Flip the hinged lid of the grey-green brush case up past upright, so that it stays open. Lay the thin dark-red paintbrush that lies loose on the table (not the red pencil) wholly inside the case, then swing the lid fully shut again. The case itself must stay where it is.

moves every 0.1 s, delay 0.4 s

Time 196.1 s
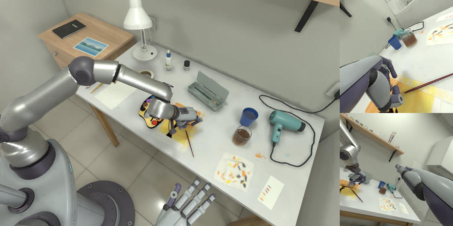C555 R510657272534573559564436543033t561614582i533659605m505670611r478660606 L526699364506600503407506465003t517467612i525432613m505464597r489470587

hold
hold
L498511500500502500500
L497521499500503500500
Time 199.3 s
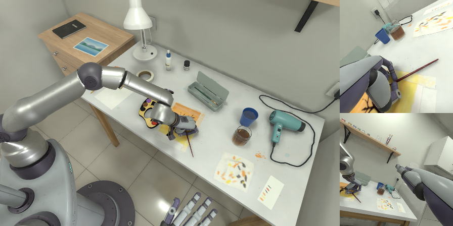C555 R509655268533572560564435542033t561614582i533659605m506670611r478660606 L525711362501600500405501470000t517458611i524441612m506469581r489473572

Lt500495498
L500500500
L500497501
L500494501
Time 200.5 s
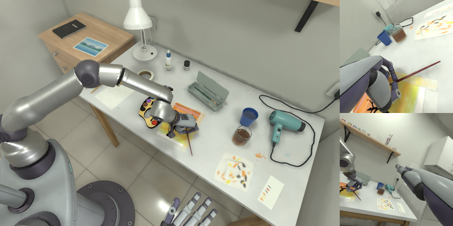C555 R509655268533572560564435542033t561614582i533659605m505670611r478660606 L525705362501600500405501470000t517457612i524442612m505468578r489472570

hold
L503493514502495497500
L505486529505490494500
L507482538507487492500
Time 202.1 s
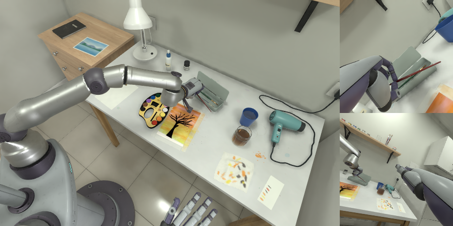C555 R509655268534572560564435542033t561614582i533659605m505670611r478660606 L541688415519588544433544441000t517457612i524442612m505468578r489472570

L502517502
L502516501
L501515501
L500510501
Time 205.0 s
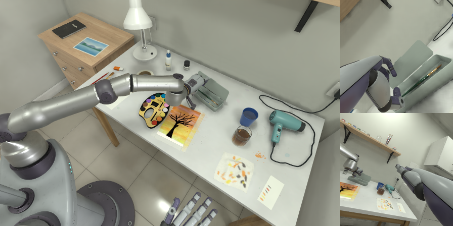C555 R509655268533572561564435542033t561614582i533659605m506670611r478660606 L544688423528584547435552445018t517477616i526421615m505464595r489470586

L512490518494507495500t501504504i500498502
L514500518t501501501
L513511514
L508517507499501499500t499501500
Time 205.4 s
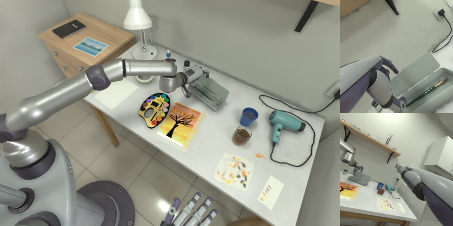C555 R509655268533572561564435542033t561614582i533659605m506670611r478660606 L546680427539586532433551446043t516493636i527404638m506464598r489469588

L502517502
L500510501
hold
hold
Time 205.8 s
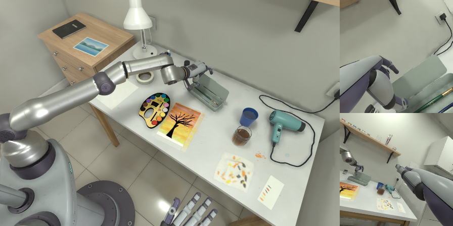C555 R509655268533572560564435542033t561614582i533659605m506670611r478660606 L551683432543586528432551447044t517494637i527403638m505464598r489469588

hold
L496501495
L491502491499501501500
L489500490498501503500
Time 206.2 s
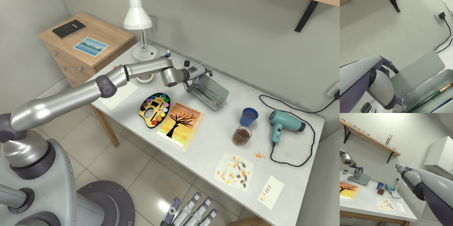C555 R509655268533572560564435542033t561614582i533659605m506670611r478660606 L551686432543586527432551447045t516495637i527403638m506464598r489469588

L488501491497500505500
L489500490496500505500
L489501491496500506500
L490503491495500507500
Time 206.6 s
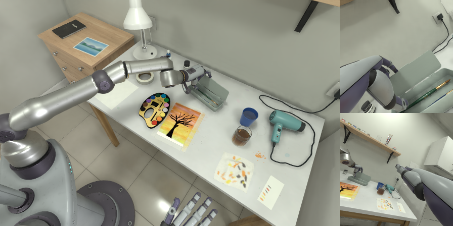C555 R509655268533572560564435542033t561614582i533659605m506670611r478660606 L548686429542587526431549447045t516495637i527403638m505464599r489469588

L489504490494500508500
L489507491494500508500
L489508490494500508500
L489512491495500507500
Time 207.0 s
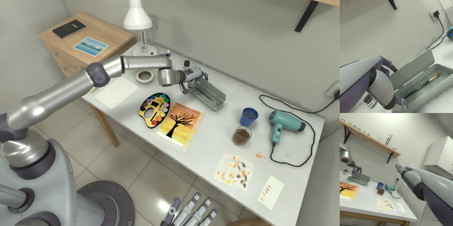C555 R509655268533572561564435542033t561614582i533659605m505670611r478660606 L543687425534592520427540444045t516495637i527403638m506464599r489469588

L490513492496500504500
L492514494498500502500
L494513495
L496512495
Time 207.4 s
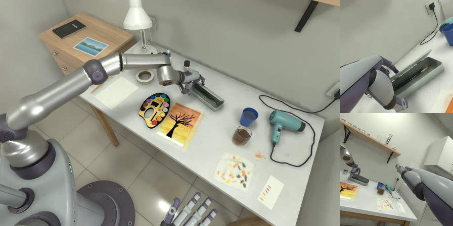C555 R509655268533572561564435542033t561614582i533659605m506670611r478660606 L538691421524596513424527441045t516495637i527403638m505464599r489469588

L497511496
L498506498
hold
hold
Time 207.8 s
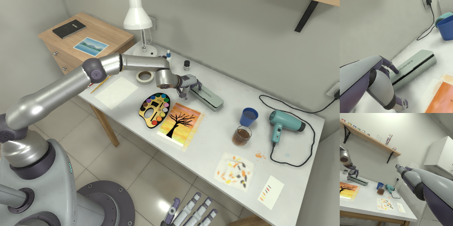C555 R509655268533572560564435542033t561614582i533659605m506670611r478660606 L535697418522597511423524441045t516495637i527403638m505464599r489469588

L498491498
L495479496i500502500
L488470490
L480469483
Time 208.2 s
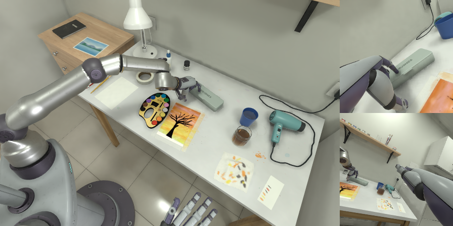C555 R509655268533572560564435542033t561614582i533659605m505670611r478660606 L534698418523597511423525441045t516495637i527402638m506464599r489469588

L475470478
L472474475i500499500
L471475474
L472476475
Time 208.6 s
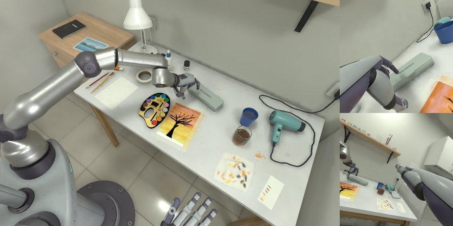C555 R509655268533572561564435542033t561614582i533659605m505670611r478660606 L529687413523597511423525441045t516495637i527404638m505464599r489469588

L476479479
L481483483
L489491490
L496498497
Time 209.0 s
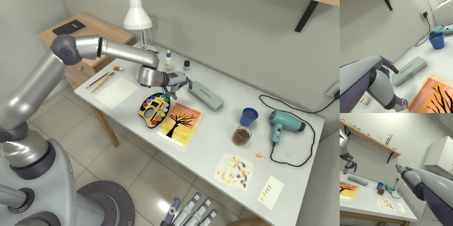C555 R509655268533572561564435542033t561614582i533659605m505670611r478660606 L517675403523597511423525441045t516495637i527403638m505464599r489469588

hold
hold
hold
L500500500
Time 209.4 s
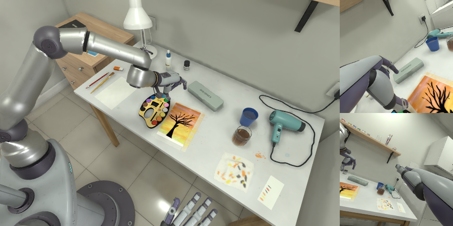C555 R509655268533572561564435542033t561614582i533659605m505670611r478660606 L512671398522597511423525441045t516495637i527403638m506464599r489469588

hold
hold
hold
hold
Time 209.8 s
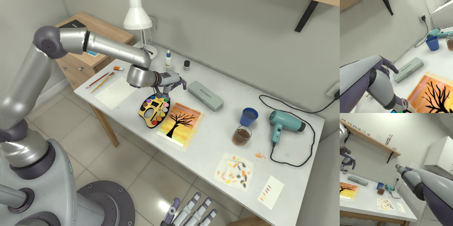C555 R509655268533572560564435542033t561614582i533659605m506670611r478660606 L512671398522597511423524441045t516495637i527403638m505464599r489469588

hold
hold
hold
hold
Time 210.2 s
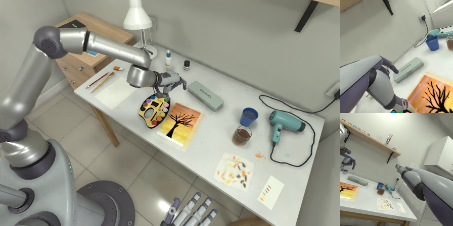C555 R509655268533572560564435542033t561614582i533659605m506670611r478660606 L512671398522597511423524441045t516495637i527403638m506464599r489469588

hold
hold
hold
hold
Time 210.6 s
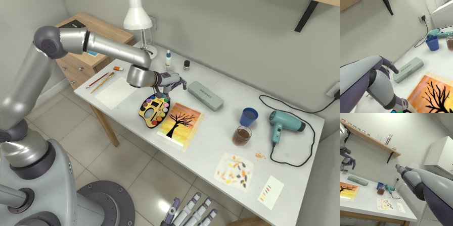C555 R509655268533572560564435542033t561614582i533659605m506670611r478660606 L512671398522597511423524441045t516495637i527403638m506464599r489469588

done
